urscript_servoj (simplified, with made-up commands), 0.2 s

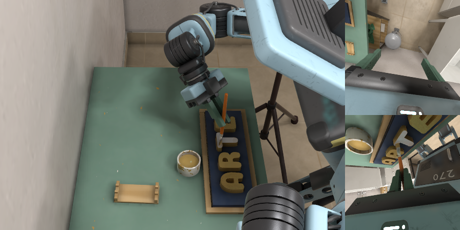R joints 103 36 -62 115 -59 85 124, 362 -53 128, -51 52 -69, -72 -70 0, 9. L joints 35 123 19 94 125 -105 14, 395 478 330, 0 0 -100, 0 100 0, 110. Torso joints 299. Base. Camera 525 749 1016, -3 -68 -73, -100 2 2
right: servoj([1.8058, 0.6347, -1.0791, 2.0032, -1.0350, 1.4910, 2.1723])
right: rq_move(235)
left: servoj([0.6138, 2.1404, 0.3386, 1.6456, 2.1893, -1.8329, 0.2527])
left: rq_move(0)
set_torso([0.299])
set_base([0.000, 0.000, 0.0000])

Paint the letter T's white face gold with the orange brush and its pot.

right: servoj([1.8047, 0.6353, -1.0808, 2.0041, -1.0344, 1.4933, 2.1734])
right: rq_move(255)
left: servoj([0.6127, 2.1405, 0.3387, 1.6444, 2.1890, -1.8326, 0.2518])
set_base([0.000, 0.000, -0.0001])
